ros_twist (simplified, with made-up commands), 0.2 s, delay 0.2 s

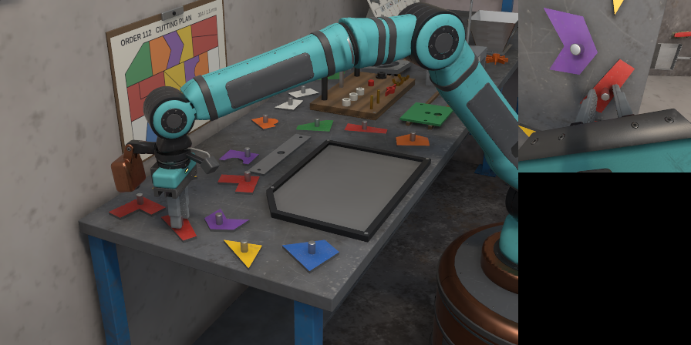R 765 584 803, 0 0 -100, -8 100 0, 30. Base. Camera 187 1612 1465, 33 -84 -44, -94 -35 -4

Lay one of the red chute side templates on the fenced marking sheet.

twist: {linear: {x: 0.003, y: -0.002, z: 0.025}, angular: {x: 0.00, y: 0.00, z: 0.00}}
gripper: {position: 0.000}
cmd_vel: {linear: {x: 0.000, y: 0.000}, angular: {z: 0.00}}
